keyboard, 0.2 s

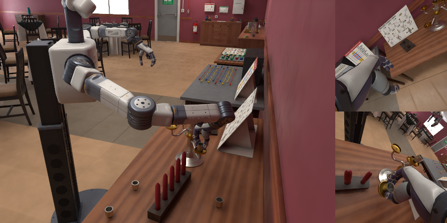R 159 591 985, 0 100 0, -51 0 86, 25, tips 14 26 125, 24 67 126, 6 67 125, -10 40 66, -21 39 60. L -133 396 1699, 0 100 0, -97 0 24, 55, tips 15 -12 125, 24 -82 125, 6 -82 126, -10 -40 66, -21 -39 59. Base. Camera 769, 1 40 92, 100 -2 0

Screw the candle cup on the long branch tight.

R> f1 e22 x19 thumb 2 23 -9 index -2 -10 -5 middle 0 -11 -5 ring 0 0 -2 little 1 0 -2
